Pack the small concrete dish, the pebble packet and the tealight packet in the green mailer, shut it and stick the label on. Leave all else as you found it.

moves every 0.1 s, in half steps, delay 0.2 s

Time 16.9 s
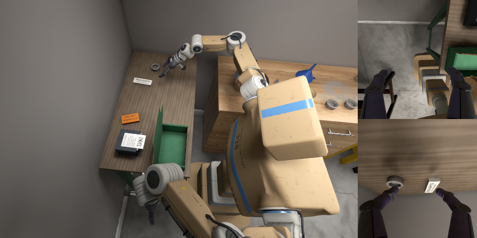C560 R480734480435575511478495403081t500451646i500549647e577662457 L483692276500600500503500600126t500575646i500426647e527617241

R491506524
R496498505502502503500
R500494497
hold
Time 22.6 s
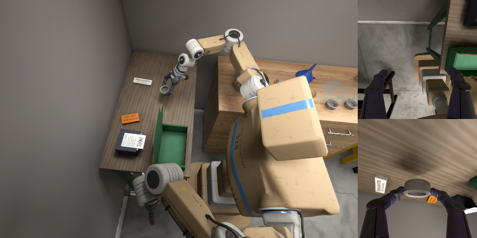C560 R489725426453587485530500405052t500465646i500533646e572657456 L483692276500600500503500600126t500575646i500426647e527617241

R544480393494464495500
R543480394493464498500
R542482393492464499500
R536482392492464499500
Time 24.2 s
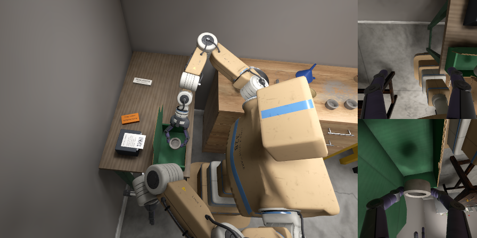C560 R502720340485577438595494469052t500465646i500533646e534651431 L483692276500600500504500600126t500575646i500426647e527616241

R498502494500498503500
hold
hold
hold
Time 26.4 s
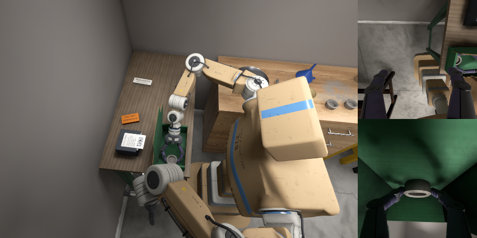C560 R498746331493571430600500491052t500466646i500534647e528669424 L483692276500600500503500600126t500575646i500426647e527616241

Rt500505499i500493499
Rt500501500i500500501
Rt500498500i500502500
Rt500496500i500504500
Rt500496500i500504500
Ri500503500
Rt500498500
hold
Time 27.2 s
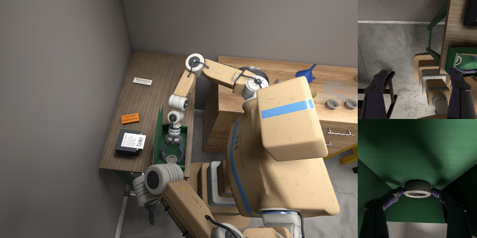C560 R499746331493571430600500491062t500461646i500539647e528669424 L483692276500600500503500600126t500575646i500426647e527616241

R502486499
R502464499
R503438500500504497500
R504414502502510496500
R508396507502516493500
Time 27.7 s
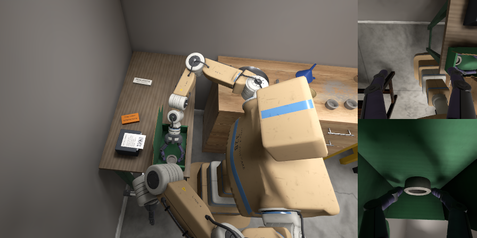C560 R499741331493571430600500490062t500460646i500539647e528666425 L483692276500600500503500600126t500575646i500426647e527616241

R514390515504518492500e520430520
R521392527503520490500e532428529
R527400542503520490500
R534410557503522490500
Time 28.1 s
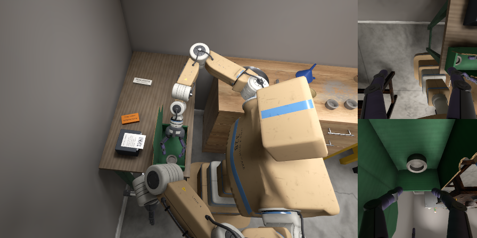C560 R501718335487573432597495477062t500460646i500539647e533652431 L483692276500600500503500600126t500575646i500426647e527617241

R535416569503522490500
R531422580503524490500
R523430586506524491500
R511438590506524491500
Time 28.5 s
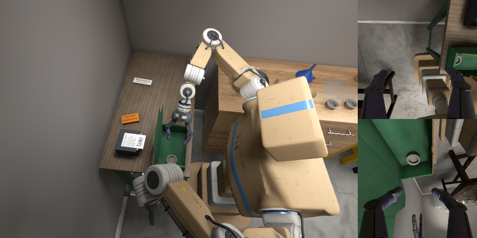C560 R506702347482574436592491463062t500460646i500539647e547644442 L483692276500600500503500600126t500575646i500426647e527617241

R493450590506524491500
R472460589504524492500e542490516
R454470585504524492500e519492505
R438480580505524494500e500490497
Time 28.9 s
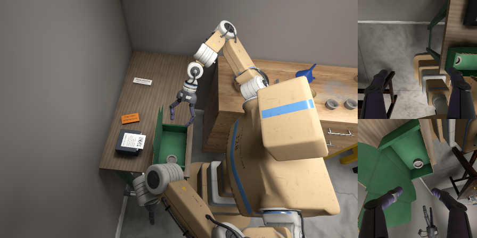C560 R506691366475577442584487447062t500460646i500539647e561642449 L483692276500600500503500600126t500575646i500426647e527617241

R427492576507524492500
R416498571508526494500
R410506566509526496500
R406516561509526498500
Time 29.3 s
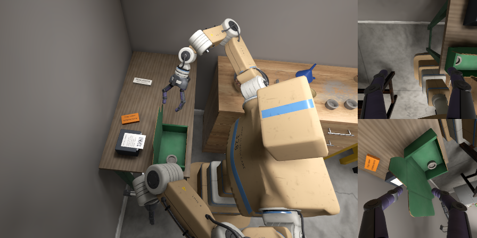C560 R490688385469581450571484431063t500460646i500539647e559640447 L483692276500600500503500600126t500575646i500426647e527617241

R407524556509526498500
R412534547509526498500
R421540535508522501500
R433552521508520501500
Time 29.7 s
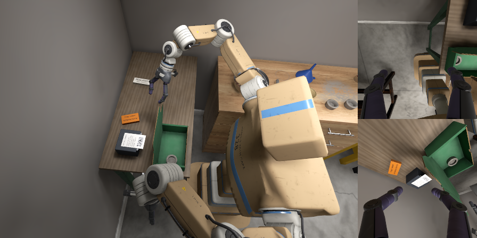C560 R471693397464584460557486419063t500460646i500539647e549639441 L483692276500600500503500600126t500575646i500426647e527617241

R440568508508520501500
R448584494508522501500e454526470
R455596484508522501500
R460598480508522504500
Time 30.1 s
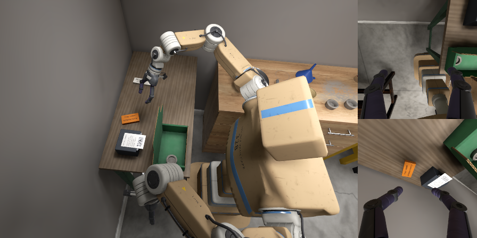C560 R458707399459586470545490411063t500460646i500539647e540642435 L483692276500600500503500600126t500575646i500426647e527616241

R463592481508520504500
R467578483507516502500
R471564485505512504500
R481542492502508503500
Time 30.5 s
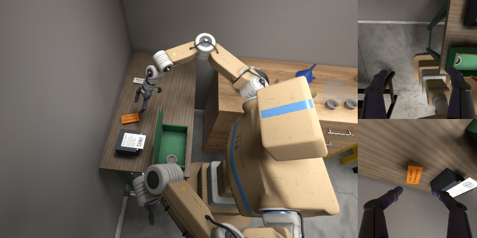C560 R450724396455587479534495406063t500460646i500539647e532651429 L483692276500600500503500600126t500575646i500426647e527616241

R494520495501504502500
R500504497
hold
hold
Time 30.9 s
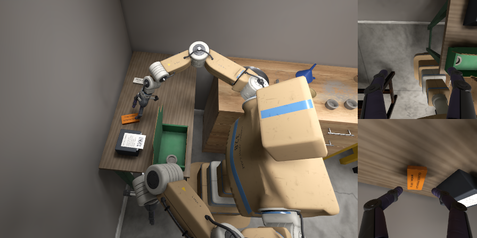C560 R446731395453587483529497404063t500460646i500539647e529654426 L483692276500600500503500600126t500575646i500426647e527616241

hold
R494512495503504500500t500494500i500506500
R484528492504508502500t500492500i500508500
R477540493504510502500
R474544492504510502500
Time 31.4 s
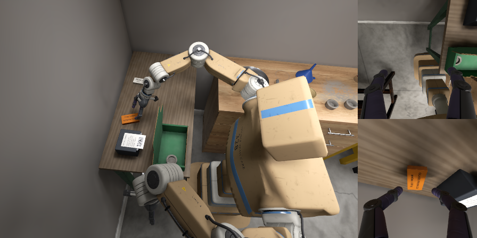C560 R444735394453587485527498404071t500455646i500543647e527656424 L483692276500600500503500600126t500575646i500426647e527616241

R477544493
R481536492
R486526495
R492518496
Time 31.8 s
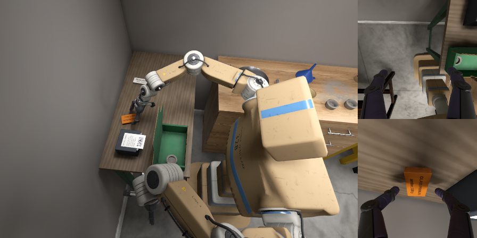C560 R439744393452587488523500403078t500452646i500547647e523663416 L483692276500600500503500600126t500575646i500426647e527616241

R498508497
hold
hold
hold
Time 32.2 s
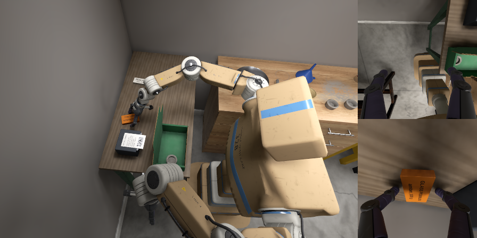C560 R437747393451587489523500403078t500452646i500547647e522665414 L483692276500600500503500600126t500575646i500426647e527616241

hold
hold
hold
R504494499
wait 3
Rt500513500i500489500
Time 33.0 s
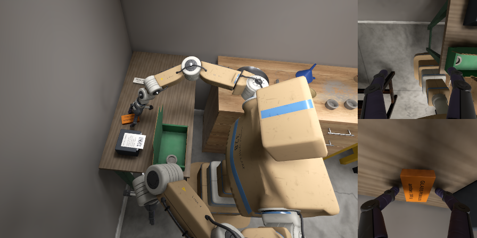C560 R437747393451587489523500403078t500452646i500547647e522665414 L483692276500600500503500600126t500575646i500426647e527616241

hold
Rt500512500i500489500
Rt500501500i500498500
Rt500504499i500494499
Rt500509498i500488497
